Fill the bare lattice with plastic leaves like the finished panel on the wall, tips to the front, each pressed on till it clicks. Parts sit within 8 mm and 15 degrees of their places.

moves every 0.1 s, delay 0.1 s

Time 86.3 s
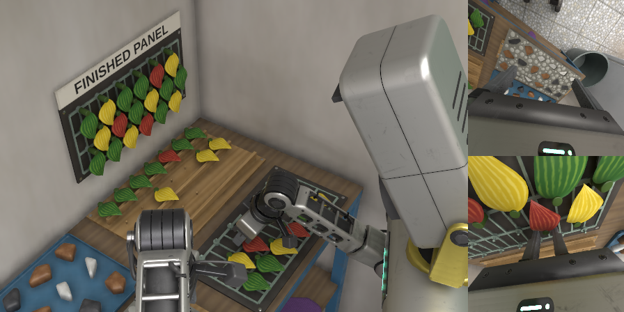C542 R501752468465591522441497419024e580739442 L477685366500600500477500403110e486645296

R482482515501500500500
R473481524501500501500
R467486533502500502500
R464493538503500504500
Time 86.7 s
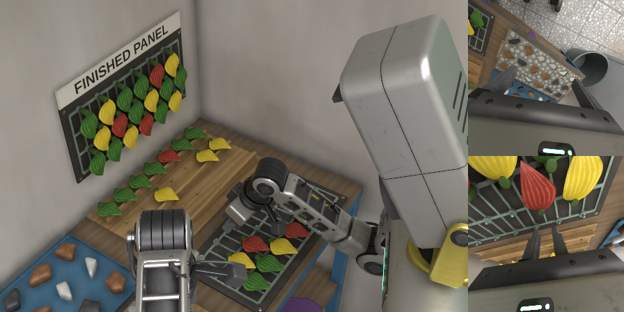C542 R492745475464590523441497419024e567736449 L477685366500600500477500403110e486645296

R463498540504499505500
R463499540504499505500
R463499541504499505500
R463499541504499505500
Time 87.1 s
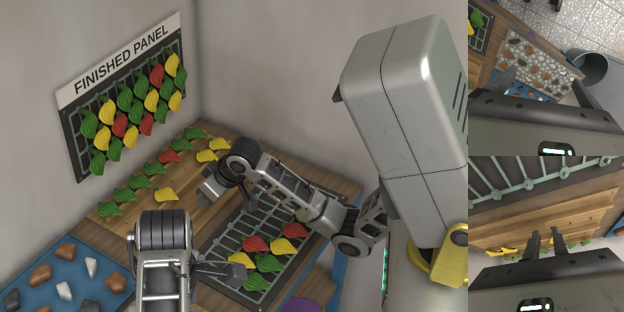C542 R476743492458587527442498419024e557731457 L477685366500600500477500403110e486645296

R463500541504499505500
R463500540505500505500
R463499539505500505500
R465499537504499505500
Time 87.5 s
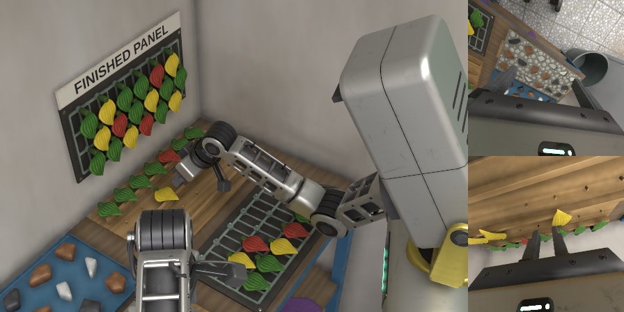C542 R460743510453582532442499418024e546723464 L477685366500600500477500403110e486645296

R471499532504499505500
R477499525505499505500
R483499518505499505500
R488499512504499505500
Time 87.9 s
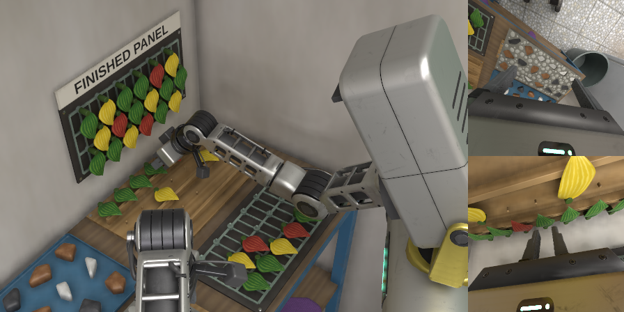C542 R449743523447577536444500417024e539716468 L477685366500600500477500403110e486645296

R494500506
R498500502501500501500
hold
hold
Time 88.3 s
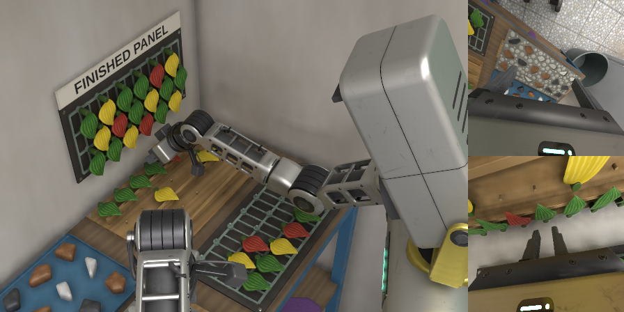C542 R446742525444574538444500417024e538715468 L477685366500600500477500403110e486645296

hold
R498504501
R495509503
R491514506500501500500
R488517508
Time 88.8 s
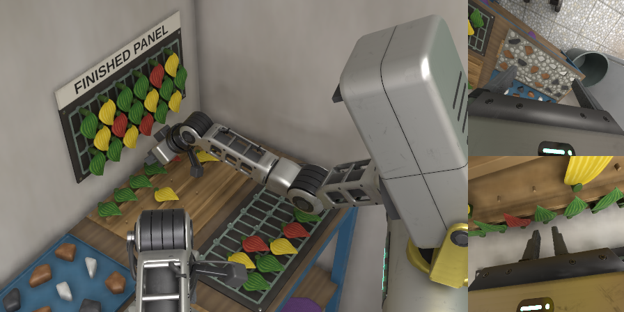C542 R445745526444574538444500417024e536713468 L477685366500600500477500403110e486645296

R489516507
R491513506500500500496
R494508505
R496506503
